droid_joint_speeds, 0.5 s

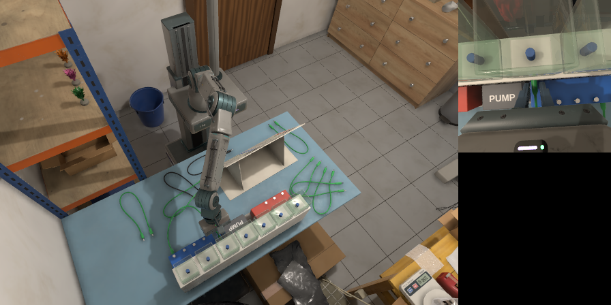R joints 10 59 -33 66 53 48 -56, 736 -289 117, 41 0 -91, 0 -100 0, 20. Torso joints 509. Base. Camera 1020 -444 1266, -45 29 -84, 52 85 2

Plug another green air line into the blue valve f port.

[0.08, -0.14, 0.01, 0.13, -0.03, 0.04, -0.13, 0.82, 0.000, 0.000, 0.000, 0.000]
